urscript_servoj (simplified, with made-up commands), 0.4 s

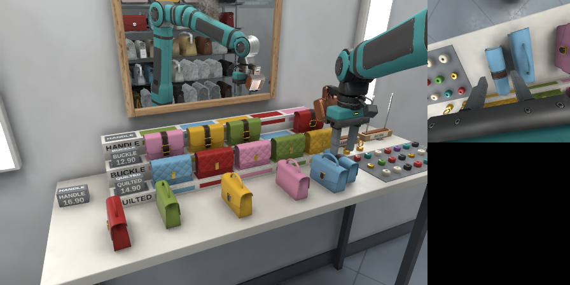R joints 27 3 105 0 72 -24, 607 -281 94, -1 0 -100, 5 100 0, 45. Base. Camera 77 345 436, 84 -37 -40, -41 -91 -1
servoj([0.4743, 0.0564, 1.8372, 0.0004, 1.2512, -0.4220])
rq_move(151)
set_base([0.000, 0.000, 0.0000])

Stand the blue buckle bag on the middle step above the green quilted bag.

servoj([0.4749, 0.0712, 1.8937, 0.0028, 1.1764, -0.4350])
